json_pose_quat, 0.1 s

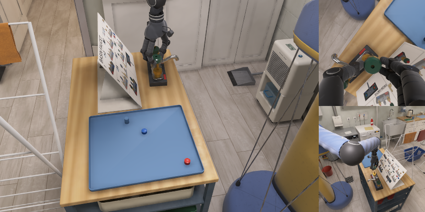R 543 -508 157, 1 0 -100, 89 45 1, 38, tips 0 -31 176, 15 30 178, -15 29 178. Camera 881 474 837, -25 -68 -69, -94 34 0
{"arm": {"position": [0.543, -0.508, 0.157], "rotation": [0.002, 0.524, 0.852, 0.004], "gripper": 0.038, "thumb": [0.000, -0.031, 0.176], "index": [0.015, 0.030, 0.178], "middle": [-0.015, 0.029, 0.178]}}

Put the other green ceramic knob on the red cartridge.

{"arm": {"position": [0.531, -0.526, 0.161], "rotation": [0.000, 0.525, 0.851, 0.000], "gripper": 0.023, "thumb": [0.000, -0.018, 0.173], "index": [0.015, 0.019, 0.175], "middle": [-0.015, 0.019, 0.175]}}
